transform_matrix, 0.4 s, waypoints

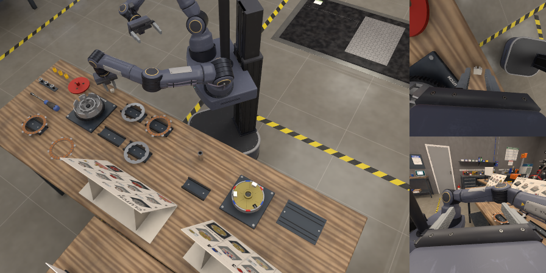R 344 -60 283, -31 95 -7, 94 32 9, 110. L 618 -37 37, 0 -7 -100, -100 -6 0, 33. Base. Camera 399 1272 1329, -11 -54 -84, -95 30 -7
right matrix: -0.109 0.943 -0.314 0.344 0.036 0.319 0.947 -0.060 0.993 0.092 -0.069 0.283; gripper: 0.110
left matrix: 0.063 -0.998 0.002 0.618 -0.996 -0.063 -0.069 -0.037 0.069 0.003 -0.998 0.037; gripper: 0.033
base: 0.000 0.000 0.000

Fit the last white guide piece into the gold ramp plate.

left matrix: 0.062 -0.998 0.002 0.618 -0.996 -0.062 -0.070 -0.037 0.070 0.002 -0.998 0.024
